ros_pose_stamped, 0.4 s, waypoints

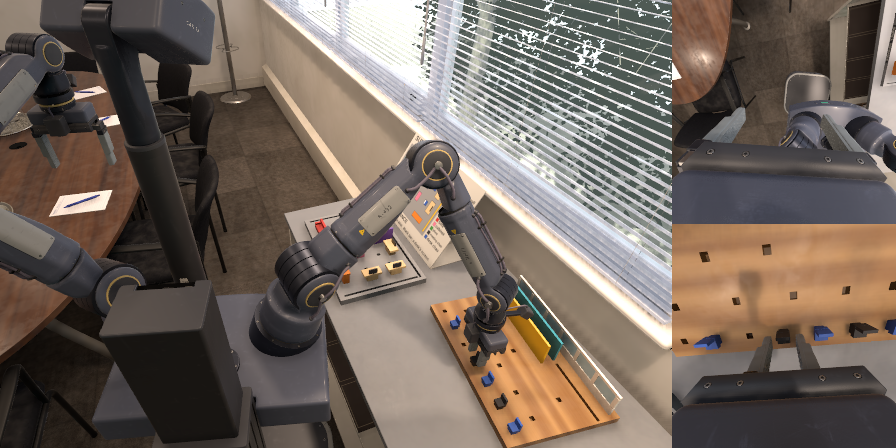R 22 -603 60, 0 0 -100, -99 -15 0, 33. L 277 270 514, 0 0 -100, 0 -100 0, 110. Base. Camera -568 -225 958, 79 -5 -62, -8 -100 -2
right_pose: {position: {x: 0.0216, y: -0.6026, z: 0.0595}, orientation: {x: -0.757, y: 0.653, z: -0.001, w: 0.001}}
right_gripper: {position: 0.0335}
left_pose: {position: {x: 0.2766, y: 0.2697, z: 0.5136}, orientation: {x: -1.000, y: 0.000, z: 0.001, w: 0.001}}
left_gripper: {position: 0.1100}
base: {forward: 0.0000, left: 0.0000, turn_left: 0.000}

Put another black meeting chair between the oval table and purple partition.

right_pose: {position: {x: 0.0214, y: -0.6025, z: 0.0389}, orientation: {x: -0.757, y: 0.653, z: -0.001, w: 0.000}}
left_pose: {position: {x: 0.2767, y: 0.2696, z: 0.5136}, orientation: {x: -1.000, y: 0.000, z: 0.000, w: 0.000}}
